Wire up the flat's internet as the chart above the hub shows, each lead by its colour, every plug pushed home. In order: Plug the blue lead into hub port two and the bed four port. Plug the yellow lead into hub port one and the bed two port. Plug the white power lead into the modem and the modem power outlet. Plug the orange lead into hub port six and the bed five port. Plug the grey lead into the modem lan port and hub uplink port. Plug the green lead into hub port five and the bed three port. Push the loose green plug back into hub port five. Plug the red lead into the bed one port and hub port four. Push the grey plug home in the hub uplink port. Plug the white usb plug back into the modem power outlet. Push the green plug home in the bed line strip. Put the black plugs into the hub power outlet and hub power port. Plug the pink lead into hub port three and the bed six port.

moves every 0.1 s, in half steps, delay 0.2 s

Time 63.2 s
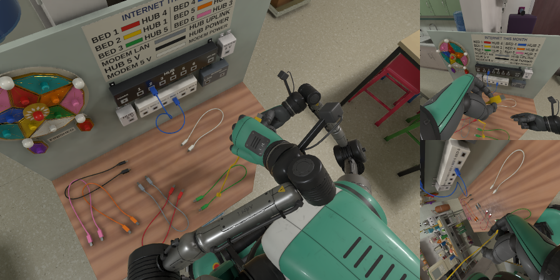C566 R551701343438501421461586532017t515524624i515569625m506543574r490540566l478539560e651731342 L534633317526582551589500455003t516466624i516440625m506455563r490457555l478458551e486641243

R474528463545468515500
R471534466545468514500
R467542467546470513500
R463546467546470513500
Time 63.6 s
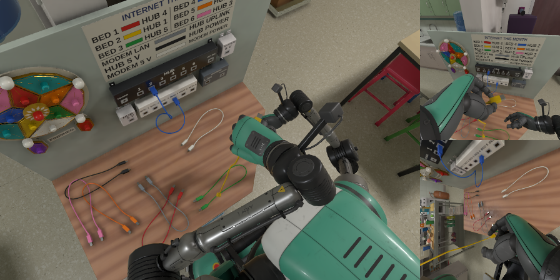C566 R547708334457522412442568545017t515524624i515569625m506543574r490540566l478539560e645733343 L534633317526582551589500455003t516466624i516440625m506455563r490457555l478458551e486641243

R461554467546470511500
R459560470546470511500
R459568470548470511500
R461572467546468509500
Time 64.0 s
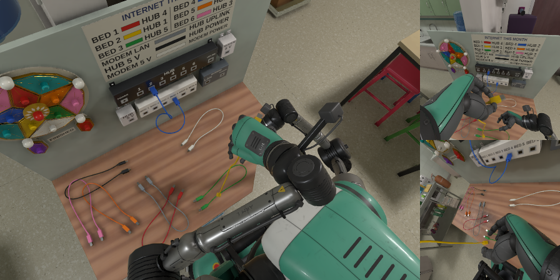C566 R539719327474548416426546549017t515524624i515569625m506543574r490540566l478539560e638735343 L534633317526582551589500455003t516466624i516440625m506455563r490457555l478458551e486641243

R467574467546468509500e473518494
R471574468546468509500e478518491
R481568468544466510500e487514492
R491556469542464510500
